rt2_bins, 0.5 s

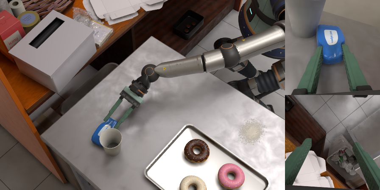R 359 -54 198, 0 0 -100, 0 100 0, 80. L 762 505 23, 68 63 -38, 74 -58 34, 35. Camera 644 1178 1225, 0 -55 -84, -100 6 -4

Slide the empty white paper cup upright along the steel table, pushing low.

0 128 128 128 128 128 128 0 133 147 128 129 129 101 145
